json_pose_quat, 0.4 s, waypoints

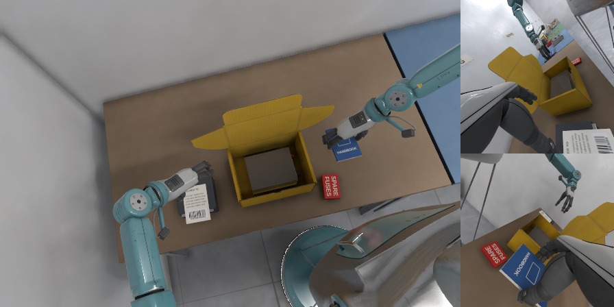R 373 -123 146, -1 1 -100, 24 97 1, 70, tips 15 5 125, 21 90 126, 4 90 125. L 456 321 198, 12 -15 -98, -23 96 -18, 96, tips 15 12 123, 21 -106 124, 4 -106 125. Base. Camera 171 253 1096, 33 -6 -94, -46 -88 -10
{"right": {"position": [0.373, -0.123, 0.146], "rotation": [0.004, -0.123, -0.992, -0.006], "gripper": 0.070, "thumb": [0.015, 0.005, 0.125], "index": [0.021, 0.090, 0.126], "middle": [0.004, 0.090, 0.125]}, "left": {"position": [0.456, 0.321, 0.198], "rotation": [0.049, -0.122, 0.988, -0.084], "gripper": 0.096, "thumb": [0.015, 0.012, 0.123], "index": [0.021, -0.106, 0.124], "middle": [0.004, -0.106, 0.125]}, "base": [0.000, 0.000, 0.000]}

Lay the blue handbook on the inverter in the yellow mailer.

{"right": {"position": [0.407, 0.012, 0.147], "rotation": [0.001, -0.128, -0.992, -0.004], "gripper": 0.055, "thumb": [0.015, 0.014, 0.125], "index": [0.021, 0.084, 0.126], "middle": [0.004, 0.086, 0.125]}, "left": {"position": [0.455, 0.321, 0.197]}}
